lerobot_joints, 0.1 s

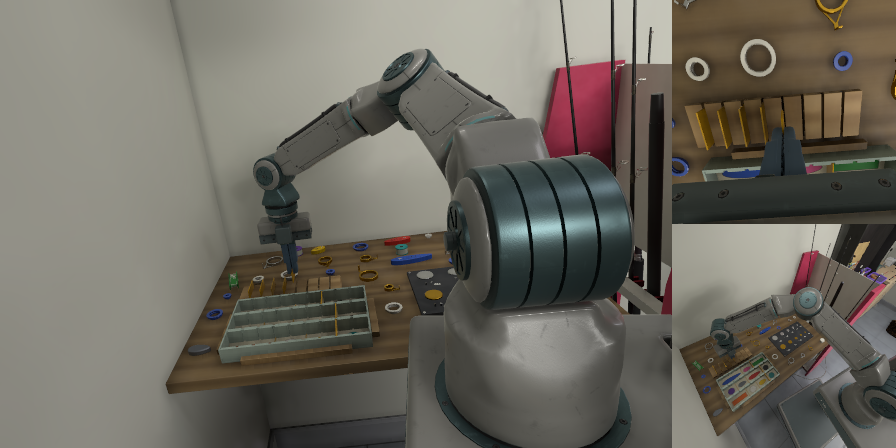R joints -99 -73 -124 75 -62 64 62, 445 -488 64, 0 0 -100, -98 -19 0, 1. Torso joints 536. Base. Camera 141 342 485, 21 -91 -35, -98 -18 -12
{"j1.pos": -99.0, "j2.pos": -73.1, "j3.pos": -123.8, "j4.pos": 75.4, "j5.pos": -62.4, "j6.pos": 63.9, "j7.pos": 61.6, "grip.pos": 1, "t1.pos": 536.2, "forward.pos": 0.0, "left.pos": 0.0, "turn_left.pos": 0.0}

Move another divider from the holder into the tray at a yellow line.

{"j1.pos": -97.0, "j2.pos": -69.7, "j3.pos": -123.2, "j4.pos": 82.4, "j5.pos": -62.2, "j6.pos": 62.7, "j7.pos": 65.2, "grip.pos": 0, "t1.pos": 536.1, "forward.pos": -0.1, "left.pos": 0.0, "turn_left.pos": 0.0}
